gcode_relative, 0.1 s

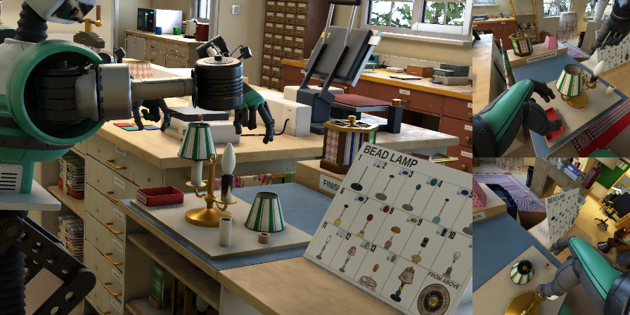R 560 -90 255, 19 9 -98, 30 -95 -3, 76, tips 15 1 124, 23 92 126, 6 92 125, -10 40 65, -22 39 60. L 428 199 226, -10 -57 -82, -98 18 0, 45, tips 15 -17 124, 24 -77 125, 6 -77 125, -10 -40 66, -22 -39 60. Base. Camera -374 -1483 572, 52 82 -22, 85 -53 6

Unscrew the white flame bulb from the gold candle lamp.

T1 G91 G1 X-11.3 Y3.2 Z0.8 A-0.6 B2.1 C-8.7 S76.5
T2 G91 G1 X0.0 Y0.0 Z0.0 A0.0 B0.0 C0.0 S45.8
